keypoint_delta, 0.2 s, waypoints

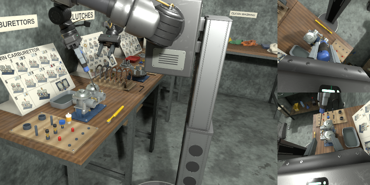R -163 305 1171, -21 62 -75, -96 0 27, 48. L -232 290 1007, 42 91 4, 9 0 -100, 33. Base. Camera 1428, 3 40 92, 100 -6 0

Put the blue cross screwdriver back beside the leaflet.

R487480459507512511507512508 L509513483517484593506484523 B500500500
